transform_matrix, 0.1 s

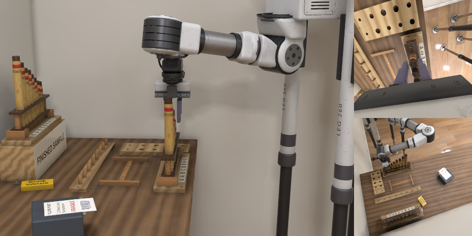R 472 -269 903, 0 0 -100, -94 33 0, 26. Base. Camera 898 1299 1308, -26 -93 -24, -96 27 -1
matrix: -0.332 -0.943 -0.001 0.472 -0.943 0.332 -0.005 -0.269 0.005 -0.001 -1.000 0.903; gripper: 0.026
base: 0.000 0.000 0.000

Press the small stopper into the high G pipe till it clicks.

matrix: -0.332 -0.943 0.001 0.472 -0.943 0.332 -0.005 -0.269 0.005 -0.002 -1.000 0.913
